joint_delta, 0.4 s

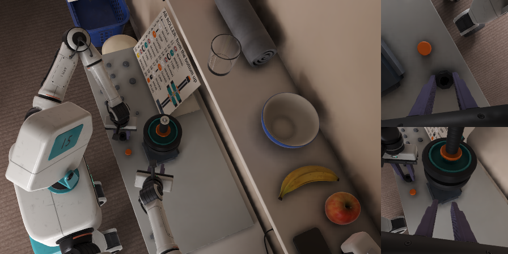R joints 125 39 -116 133 -96 38 40, 387 -3 216, 31 53 -79, 87 -50 1, 29. L joints -60 132 35 132 -96 54 -36, 321 235 30, 0 0 -100, -92 39 0, 37. Torso joints 349. Base. Camera 186 -373 1586, 26 32 -91, 92 -38 13

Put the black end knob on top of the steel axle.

R500500500500499500501500 L533490506511534518492490 B500500500
